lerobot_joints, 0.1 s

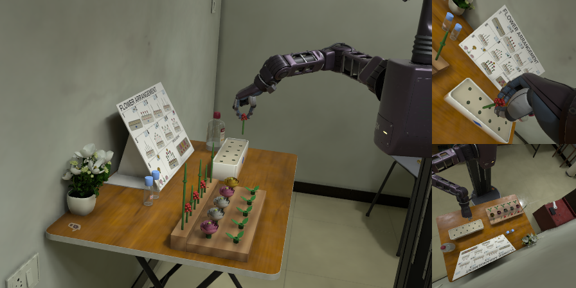R joints 121 84 -126 119 55 -67 52, 449 -385 222, -4 -18 -98, 98 -20 0, 14, tips 12 26 105, 20 53 105, 5 52 105, -8 36 47, -18 35 43. Torso joints 571. Base. Camera 559 1144 616, -1 -95 -31, -100 -1 7
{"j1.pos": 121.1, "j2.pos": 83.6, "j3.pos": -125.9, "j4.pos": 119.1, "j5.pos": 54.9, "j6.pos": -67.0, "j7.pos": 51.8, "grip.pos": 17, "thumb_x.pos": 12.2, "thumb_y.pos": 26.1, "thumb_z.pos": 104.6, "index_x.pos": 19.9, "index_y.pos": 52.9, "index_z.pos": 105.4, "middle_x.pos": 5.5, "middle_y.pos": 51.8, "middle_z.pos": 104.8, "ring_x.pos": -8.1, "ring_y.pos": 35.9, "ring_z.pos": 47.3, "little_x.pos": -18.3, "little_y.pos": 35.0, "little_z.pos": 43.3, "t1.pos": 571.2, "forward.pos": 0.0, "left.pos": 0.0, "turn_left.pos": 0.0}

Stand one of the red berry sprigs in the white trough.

{"j1.pos": 120.6, "j2.pos": 89.8, "j3.pos": -124.0, "j4.pos": 110.4, "j5.pos": 58.2, "j6.pos": -61.9, "j7.pos": 37.5, "grip.pos": 0, "thumb_x.pos": 13.4, "thumb_y.pos": 36.8, "thumb_z.pos": 101.6, "index_x.pos": 18.9, "index_y.pos": 47.0, "index_z.pos": 103.6, "middle_x.pos": 5.3, "middle_y.pos": 48.0, "middle_z.pos": 103.2, "ring_x.pos": -8.2, "ring_y.pos": 35.3, "ring_z.pos": 47.7, "little_x.pos": -18.0, "little_y.pos": 35.0, "little_z.pos": 43.3, "t1.pos": 571.3, "forward.pos": 0.0, "left.pos": -0.2, "turn_left.pos": 0.0}
